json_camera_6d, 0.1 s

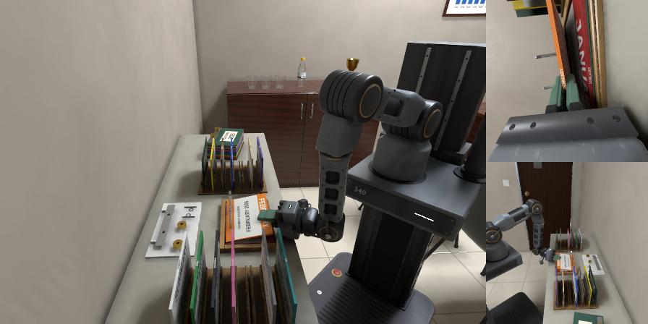R 60 161 819, -90 -1 43, 21 86 46, 5. Base. Camera 569, -1 -89 -46
{"arm": {"position": [0.060, 0.161, 0.819], "rotation": [0.375, -0.512, 0.773, 0.214, 0.859, 0.465], "gripper": 0.005}, "base": [0.000, 0.000, 0.000]}

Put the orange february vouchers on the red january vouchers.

{"arm": {"position": [0.060, 0.161, 0.819], "rotation": [0.375, -0.511, 0.774, 0.213, 0.859, 0.465], "gripper": 0.015}, "base": [0.000, 0.000, 0.000]}
